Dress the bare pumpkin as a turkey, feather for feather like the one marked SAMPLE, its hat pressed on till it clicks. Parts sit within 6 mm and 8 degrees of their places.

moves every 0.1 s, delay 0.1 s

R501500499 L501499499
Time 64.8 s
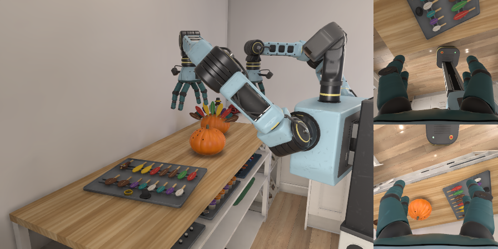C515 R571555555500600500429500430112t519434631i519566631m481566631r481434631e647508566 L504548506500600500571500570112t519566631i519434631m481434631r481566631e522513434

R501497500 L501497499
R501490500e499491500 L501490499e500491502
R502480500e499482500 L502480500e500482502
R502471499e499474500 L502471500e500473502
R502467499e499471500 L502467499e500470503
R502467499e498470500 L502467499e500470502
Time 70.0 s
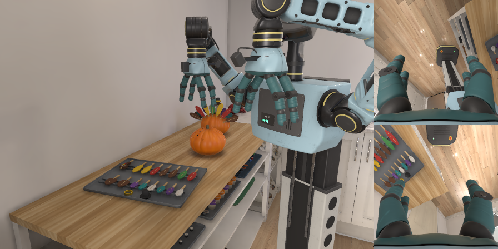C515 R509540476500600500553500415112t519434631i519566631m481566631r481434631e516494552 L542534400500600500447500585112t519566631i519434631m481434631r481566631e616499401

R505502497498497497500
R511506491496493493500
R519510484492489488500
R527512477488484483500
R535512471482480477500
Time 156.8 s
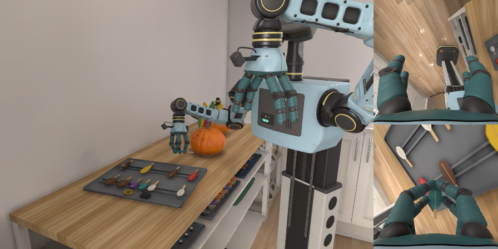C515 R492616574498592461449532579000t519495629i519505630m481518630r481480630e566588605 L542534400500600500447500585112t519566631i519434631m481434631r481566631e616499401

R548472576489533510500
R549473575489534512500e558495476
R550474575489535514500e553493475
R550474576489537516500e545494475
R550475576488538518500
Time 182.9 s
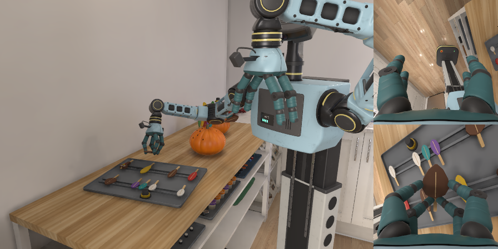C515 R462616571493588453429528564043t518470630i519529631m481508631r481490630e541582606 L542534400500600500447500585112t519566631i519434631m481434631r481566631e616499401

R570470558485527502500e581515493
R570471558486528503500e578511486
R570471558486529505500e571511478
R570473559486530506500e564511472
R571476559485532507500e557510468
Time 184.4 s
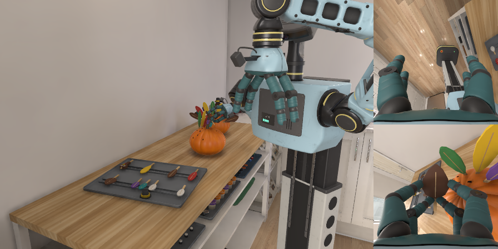C515 R536594644408533480511573568042t518470630i519529631m481508631r481490630e598594582 L542534400500600500447500585112t519566631i519434631m481434631r481566631e616499401

R543532568487542519500
R536538564489540518500
R525542556491536516500
R515542546493530513500
R504536532495522510500
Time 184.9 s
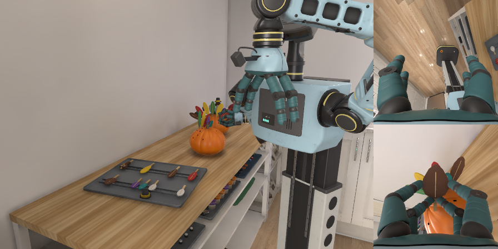C515 R552604671404509527521587545042t518470630i519529631m481508631r481490630e593598581 L543534400500600500447500585112t519566631i519434631m481434631r481566631e616499401

R495529519496515507500
R494519509498510504500
hold
Rt500518495i500472489m500476486r500524487
Rt500514497i500477493m500481491r500518491
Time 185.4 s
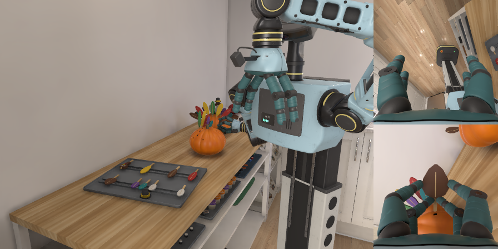C515 R552615680411501546520591536042t518470630i519529631m481508631r481490630e587602581 L542534400500600500447500585112t519566631i519434631m481434631r481566631e616499401

R500500500
Rm500481490
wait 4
R500500500
hold
hold
R500500499
R501500496499499501500
R501501494
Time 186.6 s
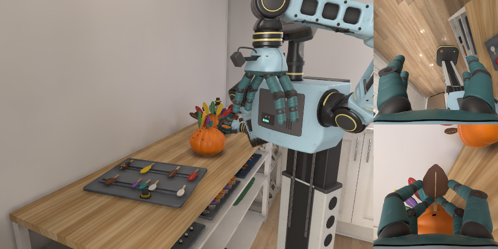C515 R552615680412502547521591536043t518470630i519529631m481508631r481490630e586603580 L542534400500600500447500585112t519566631i519434631m481434631r481566631e616499401

R500501493
R498502493
R497502493
R497503493
R497503493
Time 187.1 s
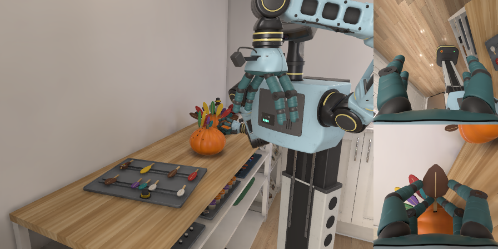C515 R551616678411501546520592535043t518470630i519529631m481508631r481490630e586604578 L542534400500600500447500585112t519566631i519434631m481434631r481566631e616499401

R497503494
R497503494
R497503494
R497503493
R497503493
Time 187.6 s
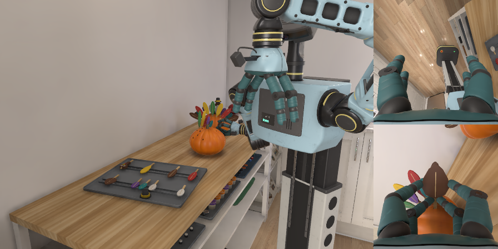C515 R550617675411501546520592535043t518470630i519529631m481508631r481490630e586605575 L542534400500600500447500585112t519566631i519434631m481434631r481566631e616499401

R497503493
R496503493
R496503493
R497503494
hold
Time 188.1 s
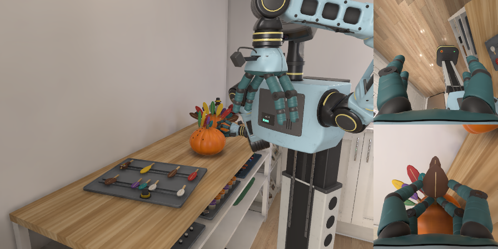C515 R549618672411501546520592535043t518470630i519529631m481508631r481490630e585606572 L542534400500600500447500585112t519566631i519434631m481434631r481566631e616499401

hold
hold
hold
Rt500509498i500486496m500488495r500511495
Rt500502499i500498499m500498499r500502499
Rt500498500i500502500m500502500r500498500
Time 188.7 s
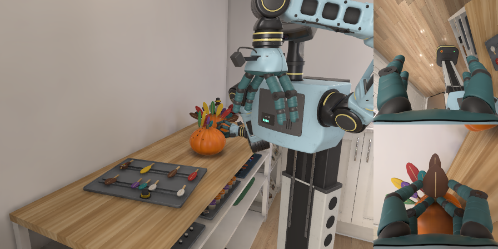C515 R548619671411501546520592535044t519470630i519530631m481508631r481489630e585607572 L542534400500600500447500585112t519566631i519434631m481434631r481566631e616499401

Rt500496500i500503500m500504500r500496500
Rt500492500i500507500m500511499r500489500
Rt500490500i500509500m500527498r500478500
Rt500495500i500507500m500522499r500481500
Rt500502501i500501500m500514500
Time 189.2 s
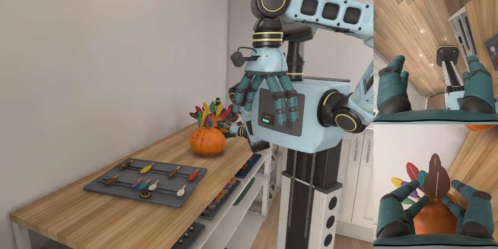C515 R548619671411501546520592535061t519460630i519538631m481526631r481474631e585607572 L542534400500600500447500585112t519566631i519434631m481434631r481566631e616499401

R501500500t500506501i500496500r500495500
R503500499i500495500
R506500497t500503500
R511499494
R515496491503498497500t500505500i500491500m500495500r500505500
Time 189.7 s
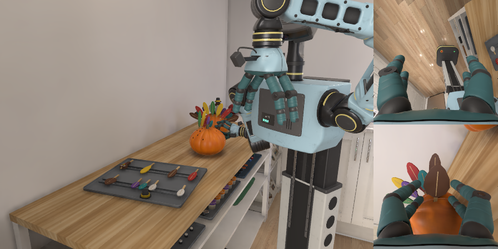C515 R549619671411501546520592535053t519465631i519535631m481534631r481466631e585607571 L542534400500600500447500585112t519566631i519434631m481434631r481566631e616499401

R518489485509494490500t500505500i500495500e513496494
R517480480517488482500t500505500i500495500m500495500r500505500e519492496
R511472476523482474500t500505500i500495500m500495500r500505500
R504467473527476470500t500502500i500497500r500503500
R496466471528472469500t500508498i500487497m500487497r500513497
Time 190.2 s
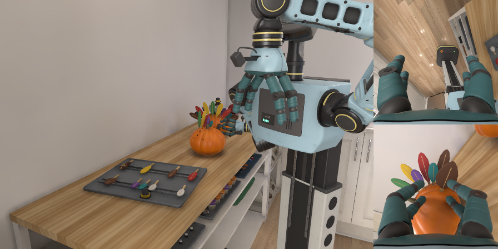C515 R555613664408512536531579553039t519472631i519528631m481528631r481472631e591605569 L542534400500600500447500585112t519566631i519434631m481434631r481566631e616499401

R490466468529469469500t500502499i500497499m500497499r500503499
R484469466528467469500t500508498i500489497m500489497r500511497
R479472463528466469500t500498501i500504501m500504501r500496501
R473476460527464470500
R468480457526463471500i500506502r500494502
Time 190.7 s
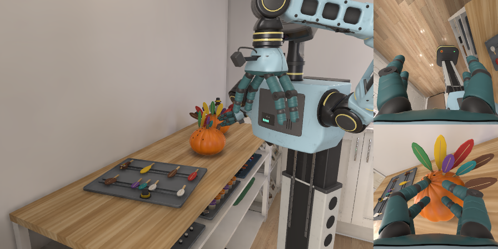C515 R550601651410543508526538589027t519477630i519521629m481521630r481479630e601597572 L543534400500600500447500585112t519566631i519434631m481434631r481566631e616499401

R463487455525462472500
R459494453524461472500
R455501452523459473500
R453509452522458474500e493488529
R452516452521458475500
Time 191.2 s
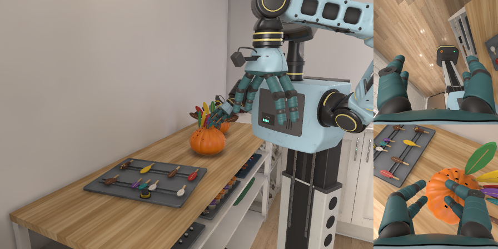C515 R535598633434574488484502599034t519475631i519525631m481525631r481475631e605590578 L543534400500600500447500585112t519566631i519434631m481434631r481566631e616499401

R451523454522458475500
R452529456522458476500
R453533458522458477500
R456536461520460478500
R459537464519462479500
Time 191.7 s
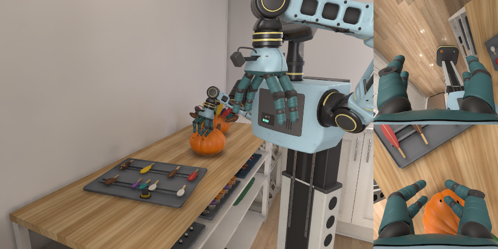C515 R517609615472595486433490573034t519475631i519525631m481525631r481475631e598586592 L542534400500600500447500585112t519566631i519434631m481434631r481566631e616499401

R465535468516467481500
R470530472513472485500
R477523476508479489500
R483515481505485493500
R490508488
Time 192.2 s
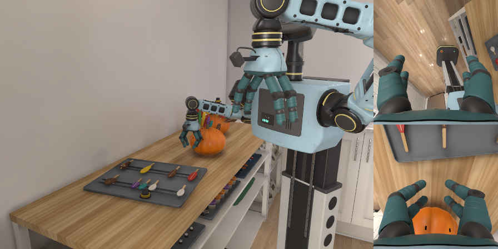C515 R504622604498600499408498539034t519475631i519525631m481525631r481475631e582581606 L542534400500600500447500585112t519566631i519434631m481434631r481566631e616499401

hold
hold
R501500500500499500500
hold
hold
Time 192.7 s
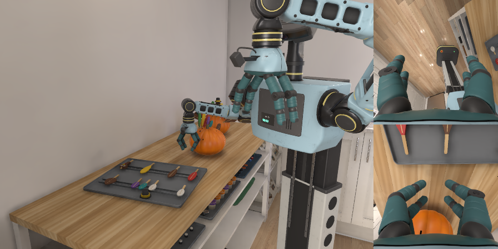C515 R503623602500600500406500534034t519475631i519525631m481525631r481475631e578580608 L542534400500600500447500585112t519566631i519434631m481434631r481566631e616499401

hold
R501498500 L502499500
R501494500e500494500 L502494500e500495500
R501487500e500487500 L502487500e500488500
R501478500e500478500 L501478500e500479500
R501471500e500473500 L501471500e499473501
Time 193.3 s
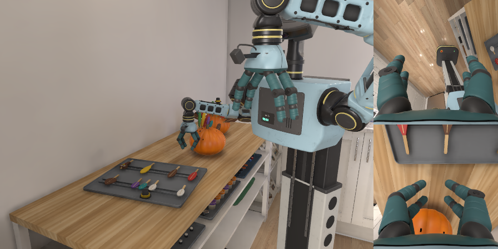C515 R503621602500600500406500534034t519475631i519525631m481525631r481475631e578579608 L542532400500600500447500585112t519566631i519434631m481434631r481566631e616498401

R502465500e499470501 L502466500e499470501
R502466500e500470501 L502466500e499470501
R502468500e500471500 L502468500e500471501
R501471500e500472500 L502470500e500471500
R501471500e500471500 L501471500e500471500
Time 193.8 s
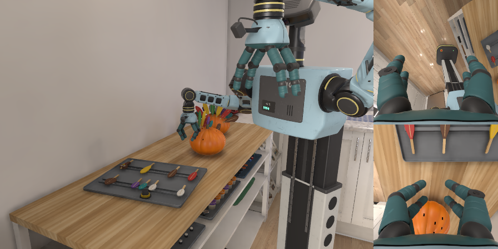C515 R503609602500600500406500534034t519475631i519525631m481525631r481475631e578568608 L542519400500600500447500585112t519566631i519434631m481434631r481566631e616487401

R501470500e500471500 L501470500e500471500
R501471500e500471500 L501471500e500471500
R501471500e500471500 L502472500e500471500
R501471500e500471500 L502472500e501471500
R501471500e500471500 L502471500e501471500
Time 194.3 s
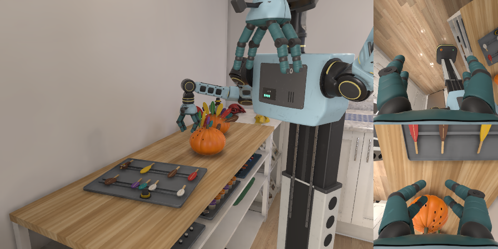C515 R503597602500600500406500534034t519475631i519525631m481525631r481475631e578557608 L542508400500600500447500585112t519566631i519434631m481434631r481566631e616475401

R501474500e501471500 L502473500e501472499
R501479500e501474499 L502479500e501475498
hold
hold
hold
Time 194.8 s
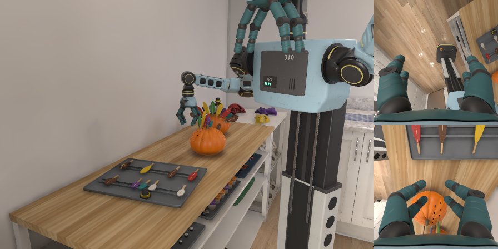C515 R503589602500600500406500534034t519475631i519525631m481525631r481475631e578546608 L542500400500600500447500585112t519566631i519434631m481434631r481566631e616465401

hold
hold
B501500500
B507504500
B519511500
B532519500
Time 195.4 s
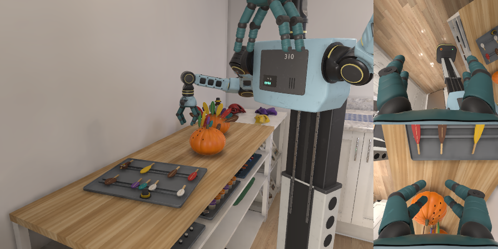C515 R502589601500600500406500534034t519475631i519525631m481525631r481475631e577546607 L542499400500600500447500585112t519566631i519434631m481434631r481566631e616465400

B542525500
B549529500
B552530500
B549528500
B542524500
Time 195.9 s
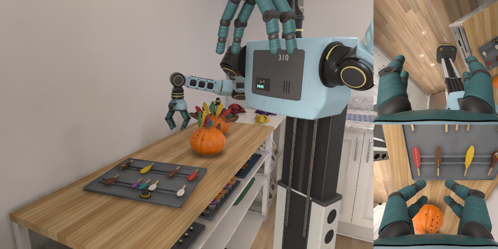C515 R489589575500600500406500534034t519475631i519525631m481525631r481475631e566546585 L528500373500600501447500585112t519566631i519434631m481434631r481566631e604465378

B531518500
B518511500
hold
hold
hold
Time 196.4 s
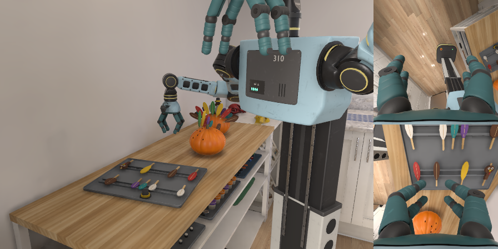C515 R483589564500600500406500534034t519475631i519525631m481525631r481475631e559545571 L523500362500600500447500585112t519566631i519434631m481434631r481566631e597465363

hold
hold
R499499497
hold
hold
